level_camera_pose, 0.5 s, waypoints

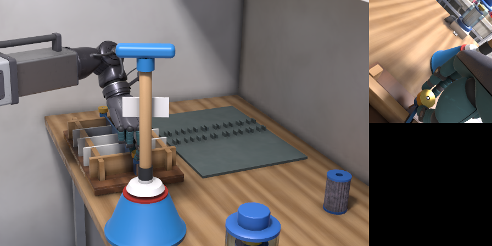R -96 594 1309, 3 100 2, 54 0 -84, 19, tips 14 29 122, 23 64 123, 6 63 123, -8 28 67, -17 31 58. Base. Camera 683, 1 37 93, 100 -2 0
R476648577503600502554500416019t500500500i500500500m500500500r500500500l500500500 B500500500

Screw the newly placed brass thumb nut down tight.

R477648578502600502587500450023t500498500i500503500m500502500r500501502l500500502
